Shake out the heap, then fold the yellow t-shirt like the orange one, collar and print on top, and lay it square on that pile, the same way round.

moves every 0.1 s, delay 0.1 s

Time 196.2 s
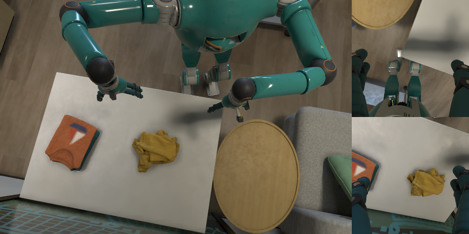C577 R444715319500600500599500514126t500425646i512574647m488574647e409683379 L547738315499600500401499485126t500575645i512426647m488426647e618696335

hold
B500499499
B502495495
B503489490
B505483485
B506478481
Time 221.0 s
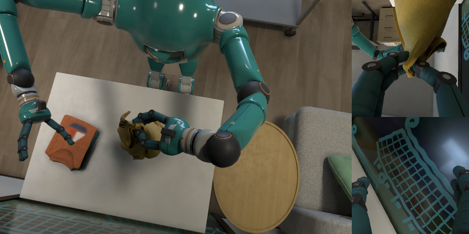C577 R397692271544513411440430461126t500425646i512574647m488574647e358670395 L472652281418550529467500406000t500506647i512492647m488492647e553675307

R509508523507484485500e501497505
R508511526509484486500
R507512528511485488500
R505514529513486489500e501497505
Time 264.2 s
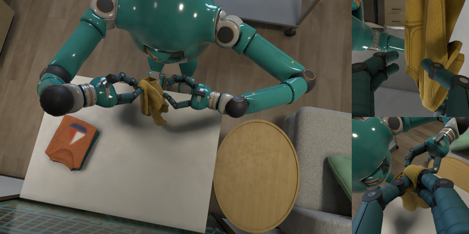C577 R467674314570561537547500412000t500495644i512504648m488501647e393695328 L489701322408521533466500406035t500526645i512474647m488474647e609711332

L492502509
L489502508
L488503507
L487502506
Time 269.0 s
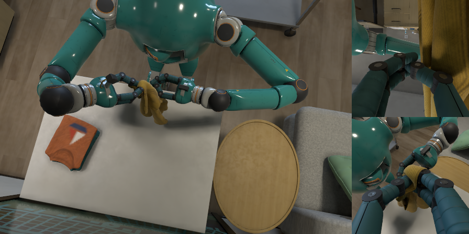C577 R467674314570561537547500412000t500495644i512504648m488501647e393695328 L477704328408521533466500406000t500496642i512503644m488503644e601712323

hold
hold
hold
hold
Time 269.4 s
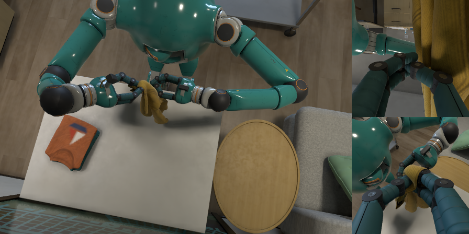C577 R467674314570561537547500412000t500495644i512504648m488501647e393695328 L477704328408521533466500406000t500496642i512503644m488503644e601712323

hold
hold
hold
hold
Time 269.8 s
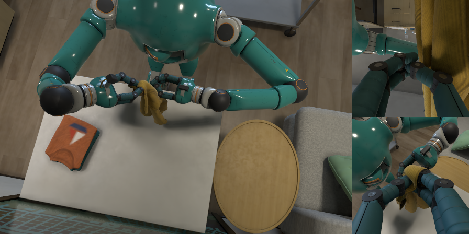C577 R467674314570561537547500412000t500495644i512504648m488501647e393695328 L477704328408521533466500406000t500496642i512503644m488504644e601712323

hold
hold
hold
hold
R500500500501500501500 L502499500t500481486i500516490m500516490
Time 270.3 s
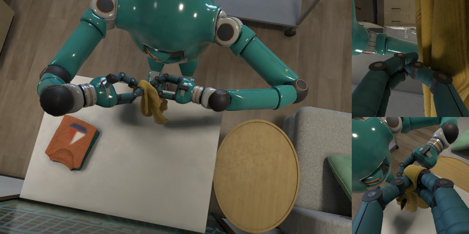C577 R467674314570561537547500412000t500495644i512504648m488501647e393695328 L477704328408521533466500406000t500495641i512504643m488504644e601712323

R500500500503502502500 L506499499t500497495i500501497m500501497
R500500500505504503500 L511499498t500521503i500483502m500483502
R500500499507506503500 L515498496500501500500t500535505i500469503m500469503
R499499499509508504500 L518497494t500539507
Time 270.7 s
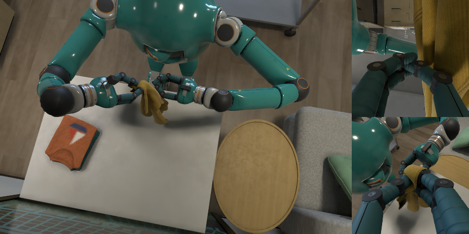C577 R467674314569562538545505411000t500495644i512504648m488501647e393694328 L479704328408521533466500406000t500497640i512502642m488502643e603712325

R499499499511509506500 L520497493500502499500t500532507
R499499499512510506500 L522497492t500513500i500485501m500484501
R499500499512510506500 L522497490
R499500499512510506500 L520497489500502500500
